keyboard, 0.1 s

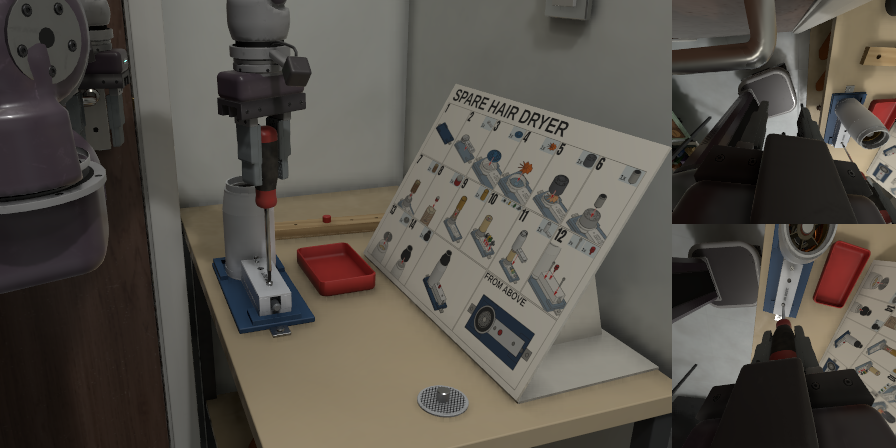R -87 232 798, 0 100 1, 73 -1 68, 30. L -345 228 962, 0 100 0, 100 0 8, 43. Base. Camera 429, 0 35 94, 100 0 0

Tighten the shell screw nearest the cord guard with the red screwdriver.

R> q12 x30
